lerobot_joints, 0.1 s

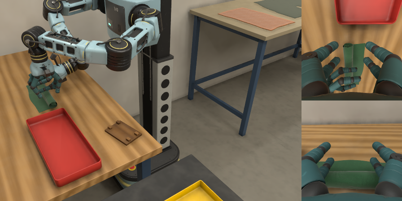R joints 92 -1 -126 100 12 -93 -142, 537 35 71, 98 -1 -21, -1 -100 0, 80, tips 19 -48 131, 19 48 131, -19 48 131, -19 -48 131. L joints 81 38 -74 88 82 -99 -133, 527 182 102, 0 0 -100, 100 -1 0, 51, tips 19 34 131, 19 -33 131, -19 -33 131, -19 34 131. Torso joints 679. Base. Camera 706 1212 685, -46 -70 -55, -84 55 0
{"right_j1.pos": 92.0, "right_j2.pos": -1.0, "right_j3.pos": -126.3, "right_j4.pos": 100.4, "right_j5.pos": 12.2, "right_j6.pos": -92.9, "right_j7.pos": -142.1, "right_grip.pos": 72, "right_thumb_x.pos": 19.0, "right_thumb_y.pos": -48.5, "right_thumb_z.pos": 130.7, "right_index_x.pos": 18.6, "right_index_y.pos": 48.0, "right_index_z.pos": 131.2, "right_middle_x.pos": -18.6, "right_middle_y.pos": 48.5, "right_middle_z.pos": 130.7, "right_ring_x.pos": -18.6, "right_ring_y.pos": -47.6, "right_ring_z.pos": 131.1, "left_j1.pos": 80.7, "left_j2.pos": 38.3, "left_j3.pos": -74.4, "left_j4.pos": 87.6, "left_j5.pos": 82.1, "left_j6.pos": -99.2, "left_j7.pos": -132.7, "left_grip.pos": 46, "left_thumb_x.pos": 18.6, "left_thumb_y.pos": 34.0, "left_thumb_z.pos": 131.2, "left_index_x.pos": 18.6, "left_index_y.pos": -33.4, "left_index_z.pos": 130.9, "left_middle_x.pos": -18.6, "left_middle_y.pos": -33.4, "left_middle_z.pos": 130.8, "left_ring_x.pos": -18.6, "left_ring_y.pos": 33.8, "left_ring_z.pos": 130.9, "t1.pos": 679.2, "forward.pos": 0.0, "left.pos": 0.0, "turn_left.pos": 0.0}

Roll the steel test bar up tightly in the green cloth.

{"right_j1.pos": 91.9, "right_j2.pos": -1.2, "right_j3.pos": -126.4, "right_j4.pos": 101.6, "right_j5.pos": 12.1, "right_j6.pos": -94.6, "right_j7.pos": -141.7, "right_grip.pos": 72, "right_thumb_x.pos": 19.0, "right_thumb_y.pos": -49.0, "right_thumb_z.pos": 131.1, "right_index_x.pos": 18.6, "right_index_y.pos": 48.1, "right_index_z.pos": 130.7, "right_middle_x.pos": -18.6, "right_middle_y.pos": 48.0, "right_middle_z.pos": 130.9, "right_ring_x.pos": -18.6, "right_ring_y.pos": -47.5, "right_ring_z.pos": 131.2, "left_j1.pos": 80.7, "left_j2.pos": 38.2, "left_j3.pos": -74.4, "left_j4.pos": 87.6, "left_j5.pos": 82.1, "left_j6.pos": -99.1, "left_j7.pos": -132.7, "left_grip.pos": 46, "left_thumb_x.pos": 18.6, "left_thumb_y.pos": 34.4, "left_thumb_z.pos": 131.2, "left_index_x.pos": 18.6, "left_index_y.pos": -33.8, "left_index_z.pos": 131.0, "left_middle_x.pos": -18.6, "left_middle_y.pos": -33.8, "left_middle_z.pos": 130.9, "left_ring_x.pos": -18.6, "left_ring_y.pos": 33.8, "left_ring_z.pos": 131.0, "t1.pos": 679.1, "forward.pos": 0.0, "left.pos": 0.1, "turn_left.pos": 0.0}
